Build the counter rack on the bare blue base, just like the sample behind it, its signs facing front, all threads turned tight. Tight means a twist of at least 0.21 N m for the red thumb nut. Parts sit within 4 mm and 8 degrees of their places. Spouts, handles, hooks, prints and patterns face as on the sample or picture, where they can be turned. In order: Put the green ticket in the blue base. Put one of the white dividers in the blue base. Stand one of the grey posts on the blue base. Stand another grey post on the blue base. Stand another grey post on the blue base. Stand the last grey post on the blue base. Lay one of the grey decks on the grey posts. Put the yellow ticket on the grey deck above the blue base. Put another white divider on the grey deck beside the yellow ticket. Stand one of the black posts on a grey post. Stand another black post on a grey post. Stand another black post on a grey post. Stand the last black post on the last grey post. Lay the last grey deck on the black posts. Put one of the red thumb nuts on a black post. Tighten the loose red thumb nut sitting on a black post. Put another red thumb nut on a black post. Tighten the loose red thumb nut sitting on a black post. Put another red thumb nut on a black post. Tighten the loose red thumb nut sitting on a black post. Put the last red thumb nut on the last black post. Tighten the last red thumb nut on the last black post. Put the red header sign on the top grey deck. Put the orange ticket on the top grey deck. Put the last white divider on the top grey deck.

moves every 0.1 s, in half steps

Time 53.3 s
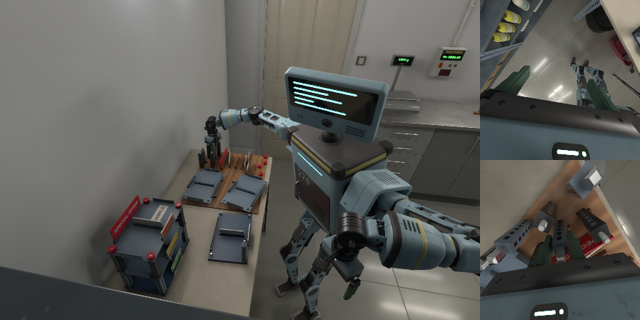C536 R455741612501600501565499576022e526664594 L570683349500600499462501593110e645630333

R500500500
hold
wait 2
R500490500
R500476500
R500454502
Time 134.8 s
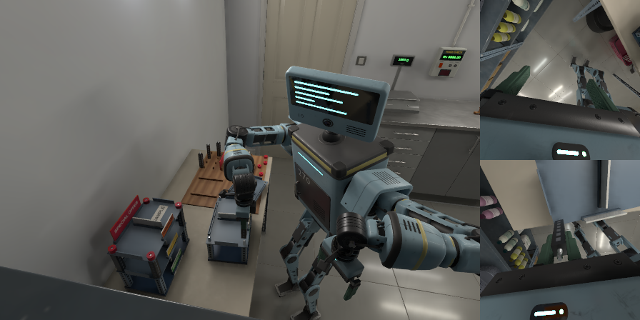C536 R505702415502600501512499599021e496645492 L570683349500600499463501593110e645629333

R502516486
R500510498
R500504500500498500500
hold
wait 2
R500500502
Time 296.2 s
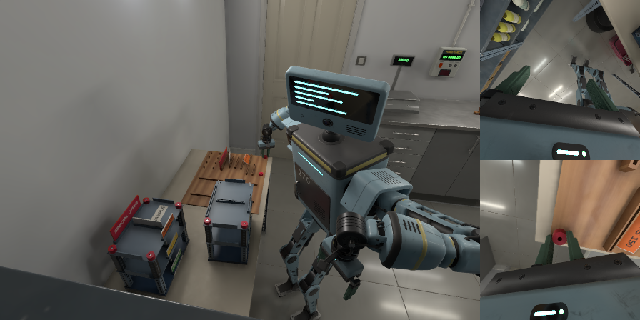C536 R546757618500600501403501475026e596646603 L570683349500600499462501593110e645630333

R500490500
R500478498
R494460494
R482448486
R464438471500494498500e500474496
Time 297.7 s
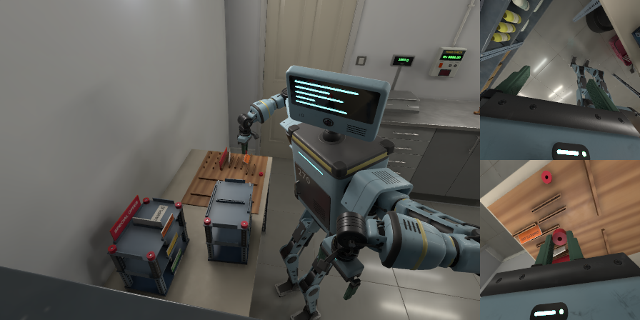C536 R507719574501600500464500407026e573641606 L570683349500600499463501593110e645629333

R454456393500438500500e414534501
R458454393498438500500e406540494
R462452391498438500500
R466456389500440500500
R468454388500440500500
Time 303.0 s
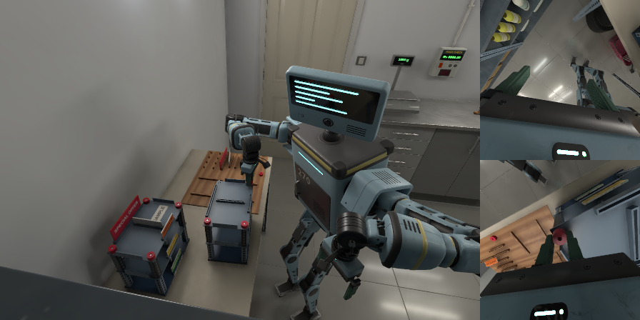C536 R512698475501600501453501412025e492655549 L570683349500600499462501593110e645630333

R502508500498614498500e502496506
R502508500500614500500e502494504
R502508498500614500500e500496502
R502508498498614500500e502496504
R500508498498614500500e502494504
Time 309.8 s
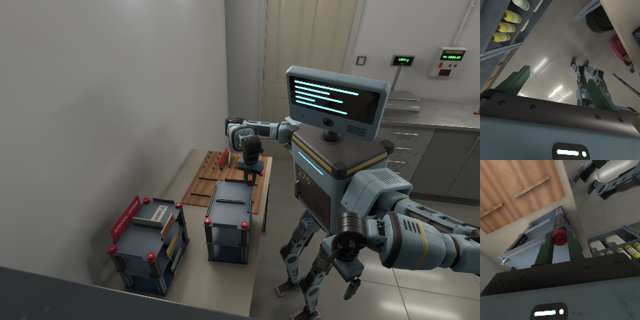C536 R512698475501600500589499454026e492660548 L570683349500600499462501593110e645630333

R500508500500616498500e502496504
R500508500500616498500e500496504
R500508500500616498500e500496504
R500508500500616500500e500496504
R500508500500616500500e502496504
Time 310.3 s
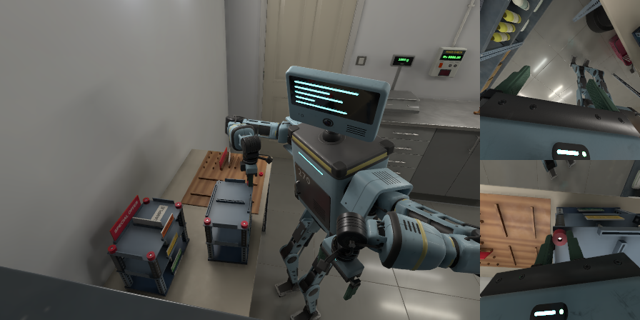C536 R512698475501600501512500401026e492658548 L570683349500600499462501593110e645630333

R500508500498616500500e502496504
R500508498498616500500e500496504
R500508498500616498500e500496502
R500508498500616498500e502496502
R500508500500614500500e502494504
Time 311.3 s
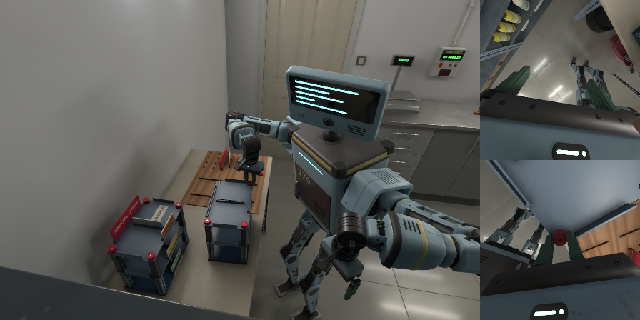C536 R513699475501600501411501545026e493653549 L570683349500600499462501593110e645630333

R500508500498616500500e502496504
R500508500500616500500e500494504
R500508500500616498500e500494502
R500508498500616498500e500494502
R500508498500616498500e500496502
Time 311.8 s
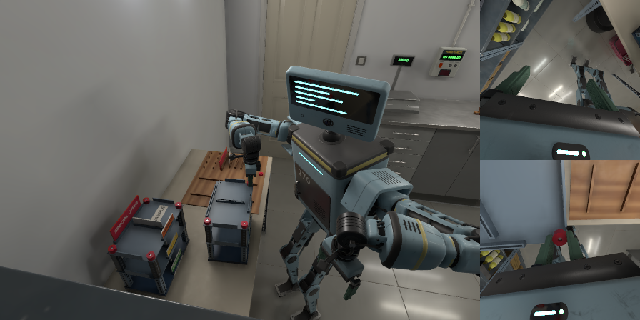C536 R513699475501600500498500600026e493650550 L570683349500600499462501593110e645630333

R500508498500612500500e500496502
R500508500500588500500e502496504
R500508500498562500500e502496504
R500508500498538498500
R500508500500520498510
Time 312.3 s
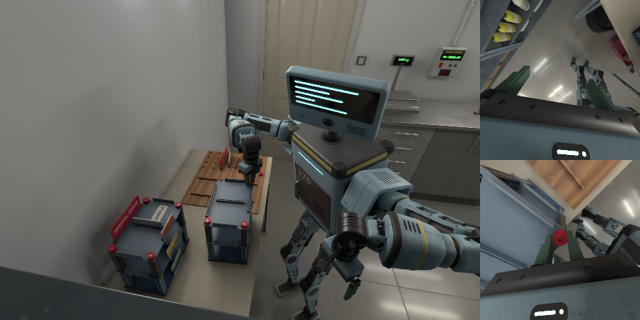C536 R513699475501600500572499569026e493648550 L570683349500600499462501593110e645630333

R500508500500510500507
hold
hold
R500496498
R498484498
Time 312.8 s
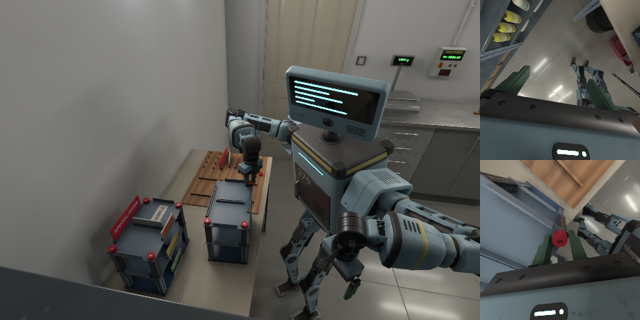C536 R513699475501600500575499566033e493649550 L570683349500600499462501593110e645630333

R498470500500496500500
R500476500500476500500
R502488500500450500500
R500498500500420500500
R500500500500396500506
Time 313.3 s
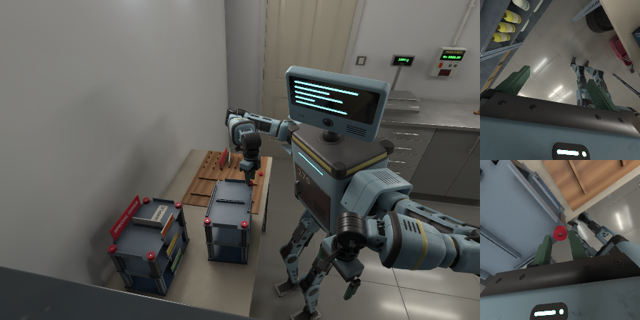C536 R512694475501600500547500589033e493648550 L570683349500600499462501593110e645630333

R500502500500388500500e498510498
R500500500500386500500
R500500502500384502500
R500500500500384502500
R500502500500386500500e500510498
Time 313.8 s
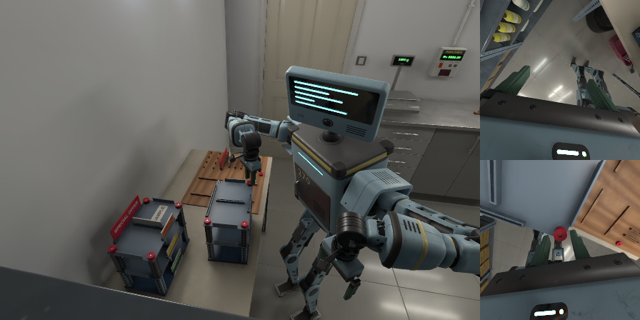C536 R513694475501600500444501583039e493652549 L570683349500600499462501593110e645630333

R498502500500386500500
R498500500500386500500
R500502500500386500500
R500500500500384500500
R500500500500384500500e498506498
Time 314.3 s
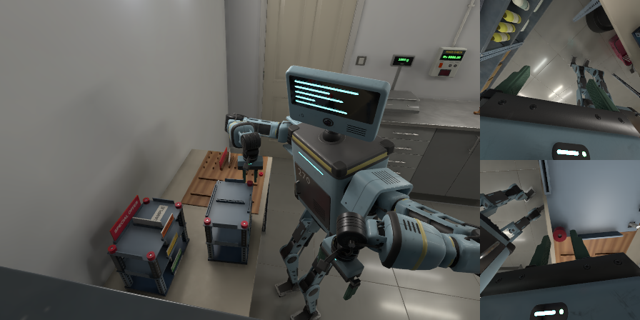C536 R512695475501600500401501489039e492655548 L570683349500600499462501593110e645630333

R500500500500386500500
R500500500500386500500
R500500500500386500500
R500500500500384500500
R500500500500384500500e500508498
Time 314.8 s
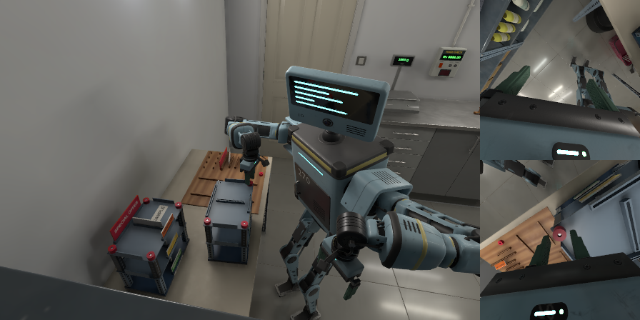C536 R512695475502600500464501407039e492658547 L570683349500600499462501593110e645630333

R500500500500386500500
R500500500500386500500
R500502500500386500500
R500500500498386500500e500508500
R500500500500384500500
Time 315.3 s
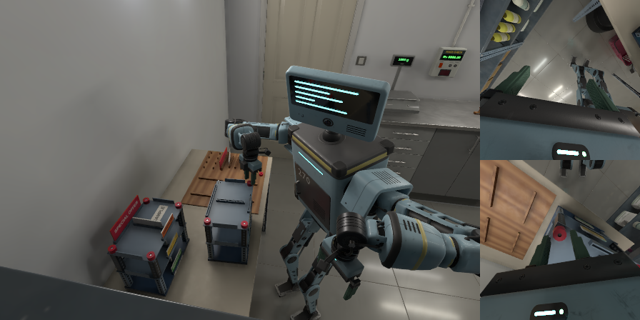C536 R512695475502600500565499424039e492661546 L570683349500600499462501593110e645630333

R500500500500384502500
R500502500500390500500e500506498
R500504500500410500500e502480508
R500508500500434500500e502462514
R500514500500464500500e502478512
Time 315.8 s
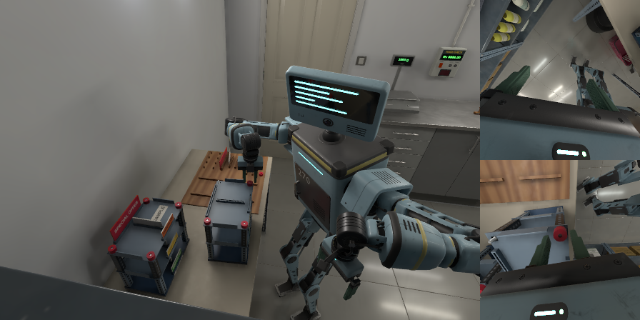C536 R512695475501600500600499505039e492658547 L570683349500600499462501593110e645630333

R502522500e502502506
R500516500
R500508500500500500461
hold
hold
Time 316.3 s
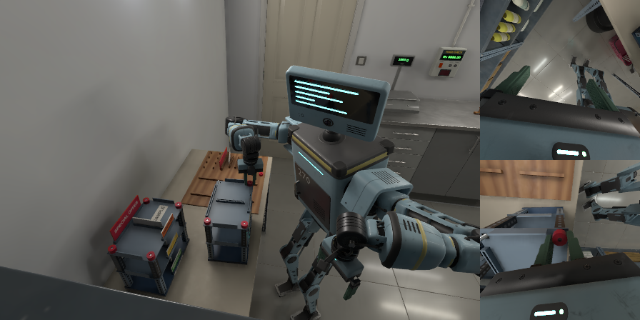C536 R513699475502600500599498510027e492659548 L570683349500600499463501593110e645630333

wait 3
R500504500
R500506500500504500500
R500506500500524500500
R500506500500550500500
R500508500500580500500
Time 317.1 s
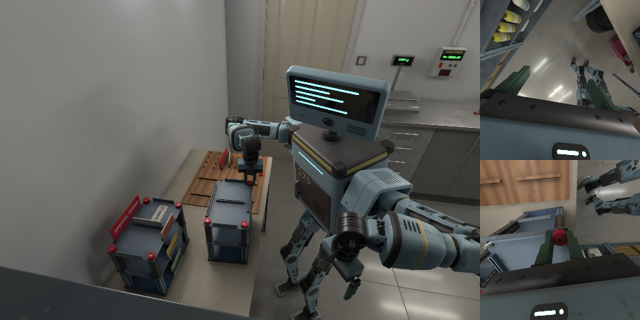C536 R513699475501600500600499491027e492659548 L570683349500600499463501593110e645630333

R500508500500604500500
R500508500500614498500e500492504
R500508500500616498500e500490506
R500508500500616500500e500494504
R500508500500616500500e502496504
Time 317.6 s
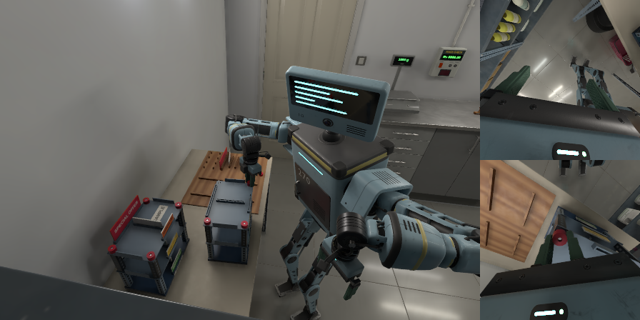C536 R512699475501600500544500410027e492656548 L570683349500600499462501593110e645630333

R500508500500618498500e502496504
R500508500498618498500e502494504
R500508500498616500500e502496504
R500508498500616500500e500496502
R500508498500616498500e502494502
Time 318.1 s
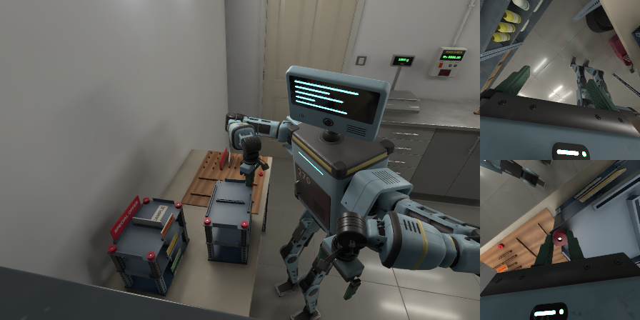C536 R512699475501600500450501414027e493654549 L570683349500600499463501593110e645630333

R500508498498616500500e502496504
R500508500498616500500e502496506
R500508500498616500500e502492504
R500508498500616500500
R500508498500616500500
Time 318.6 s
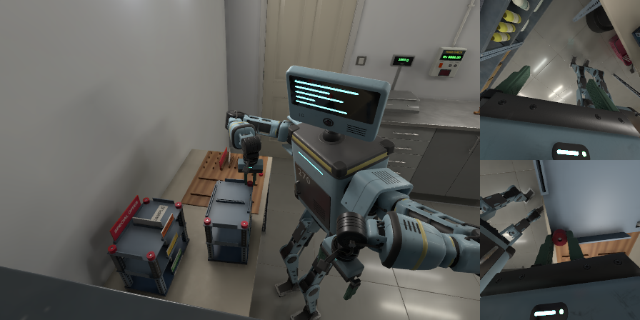C536 R513699475501600501401501515026e493651549 L570683349500600499462501593110e645630333

R500508500498618500500
R500508500498618500500
R500508500500616498500e502490502
R500508498500616498500e502488502
R500508498500616498500e500494502
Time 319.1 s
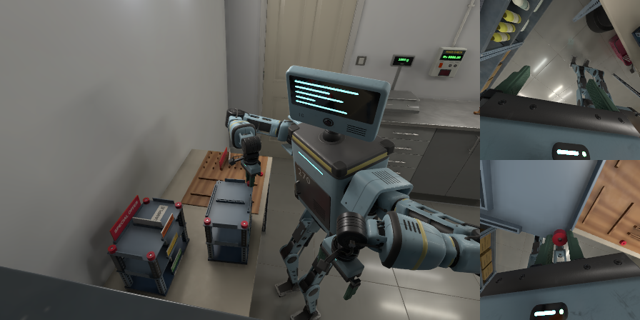C536 R513699475501600500468500595026e493649550 L570683349500600499463501593110e645630333

R500508500500616498500e500494502
R500508500498616498500e502494506
R500508500498612500500e504492504
R500506498500590500500
R500506498500564498500
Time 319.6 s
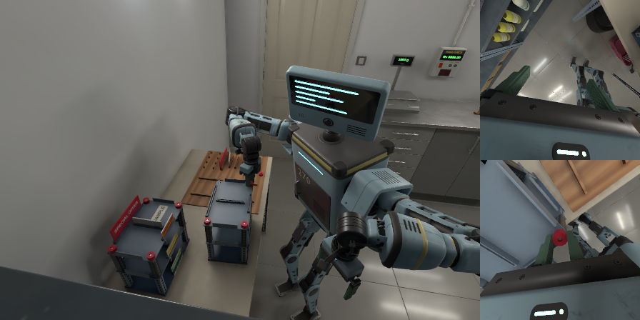C536 R513699475501600501562499578026e494646550 L570683349500600499462501593110e645630333

R500506500498538498500
R500506500498520500510
R500506500500508500506
hold
hold
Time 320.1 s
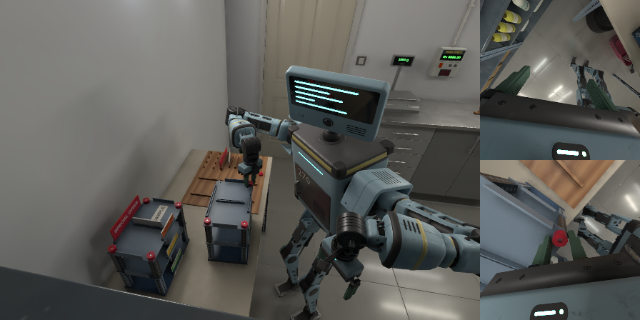C536 R513700475501600500576499565032e494646550 L570683349500600499462501593110e645630333

R500498500
R500482500
R500468500500498500500
R500474500500476500500
R500490500500450500500
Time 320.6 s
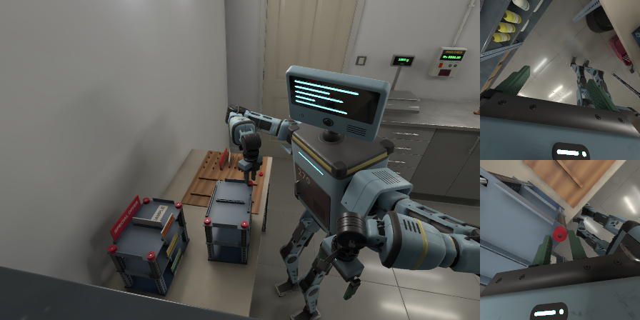C536 R513695475501600500571499571032e494644550 L570683349500600499463501593110e645630333

R498498500500420500500
R498500500500398500507e498508498
R500500500500388500500
R500500500500386500500
R500500500500384500500
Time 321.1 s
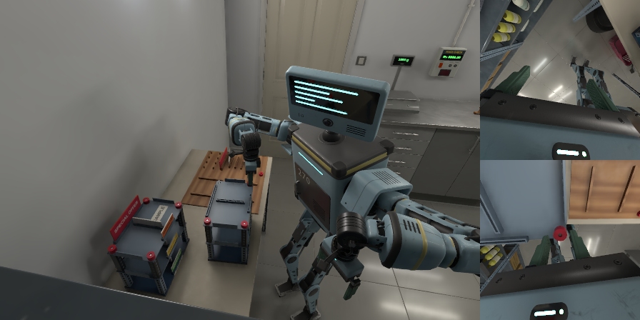C536 R512694475501600500486500599039e493647550 L570683349500600499462501593110e645630333

R500502500500384500500e498510498
R500502500500386500500
R500500500500386500500
R500500500498386500500
R500500500498386500500
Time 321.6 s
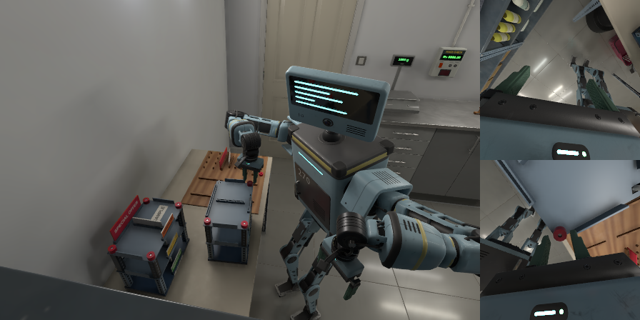C536 R512694475502600500406501533039e493651549 L570683349500600499462501593110e645630333

R500502500500384500500e498508498
R500500500500384502500
R500500500500386502500
R500500500500386500500
R500500500500384500500e500510498
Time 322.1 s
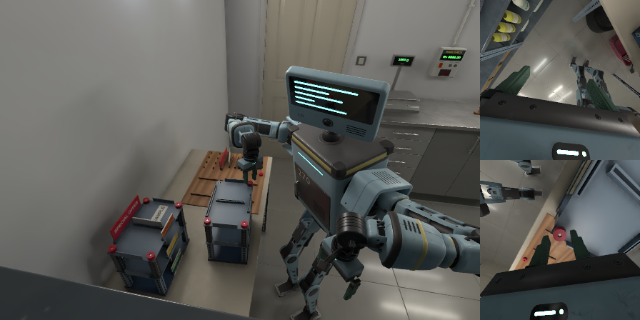C536 R512695475501600500420501440039e492655548 L570683349500600499462501593110e645630333

R500502500500386500500
R500500500500386500500
R500502500500384500500
R500500500500384500500e498508496
R500500500500386500500
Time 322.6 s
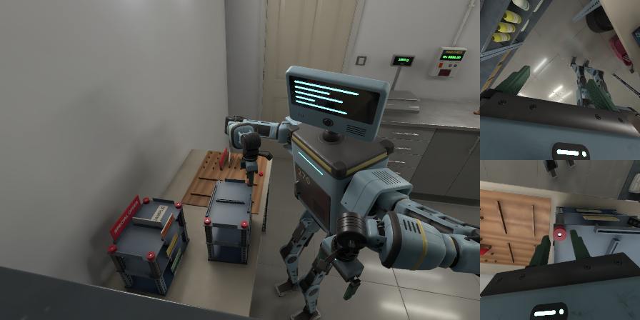C536 R512695475502600500527500404039e492658548 L570683349500600499462501593110e645630333

R500500500500386502500
R500500500500386502500
R500500500500386500500e500506498
R500500500500388500500
R500504500500408500500e502486504
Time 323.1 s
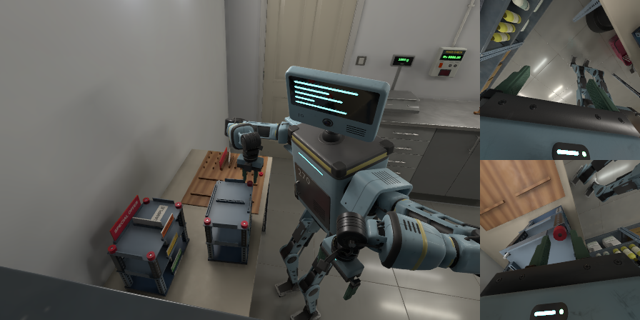C536 R512694475501600500597499477039e492660547 L570683349500600499462501593110e645630333

R500510500500436500500
R500516500500466500500
R500524500500488500500
R500518500
R500506500500500500460
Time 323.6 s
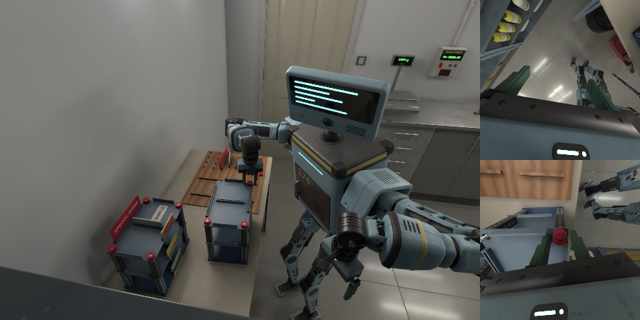C536 R512699475502600500600498508039e492661548 L570683349500600499462501593110e645630333

hold
R500500500
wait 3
R500504500
R500508500500504500500
R500508500500524500500
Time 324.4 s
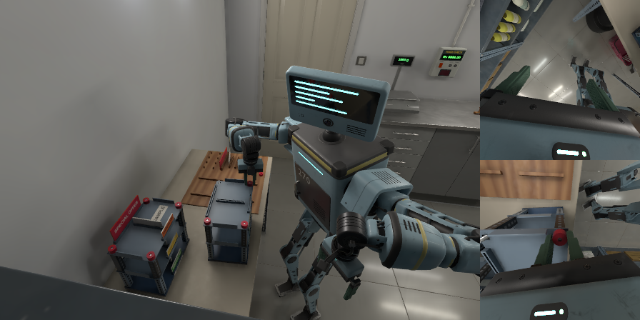C536 R513699475501600500600499507027e492661548 L570683349500600499462501593110e645630333

R500508500500550500500e500494502
R500508500500580500500e500492504
R500508500500604500500e502496504
R500508500500614500500e502496502
R500508500500616498500e500496504
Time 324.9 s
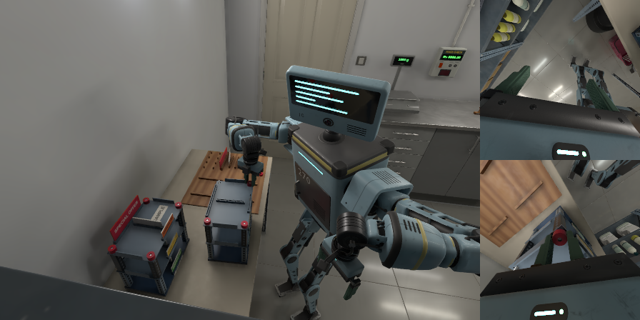C536 R513699475501600500577499436027e492659548 L570683349500600499463501593110e645630333

R500508500500616498500e500496504
R500508500500616500500e500496502
R500508500500616500500e502496504
R500508500500616498500e502496504
R500508500500616498500e500496504
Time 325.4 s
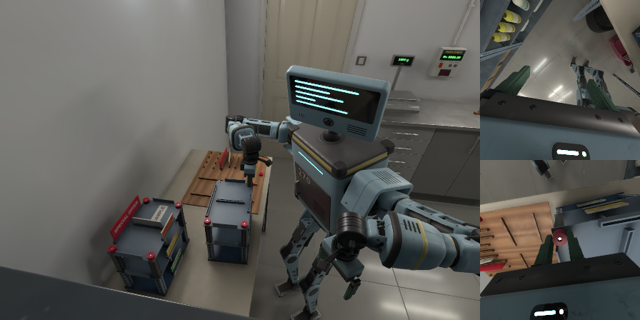C536 R512699475501600500479501402027e492656549 L570683349500600499463501593110e645630333

R500508500500616498500e500496504
R500508498500616500500e500496504
R500508498500616500500e500496504
R500508498498616500500e500496504
R500508500498616500500e502496506
